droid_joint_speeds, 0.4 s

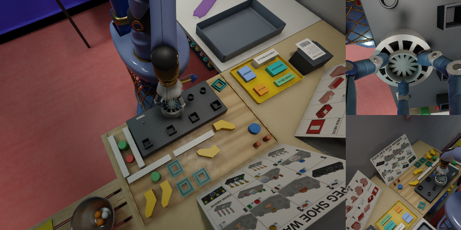R joints -47 16 -61 134 23 40 8, 369 -48 119, 0 0 -100, 77 -63 0, 46, tips 0 -31 146, 27 15 146, -27 16 146. Torso joints 518. Base. Camera 670 -166 726, -37 14 -92, 48 87 -6

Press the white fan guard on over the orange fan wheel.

[0.01, 0.00, 0.00, 0.00, 0.00, 0.00, 0.00, 0.63, 0.000, -0.062, 0.021, 0.072, 0.043, 0.034, -0.073, 0.039, 0.033, 0.001, 0.000, 0.000, 0.000]
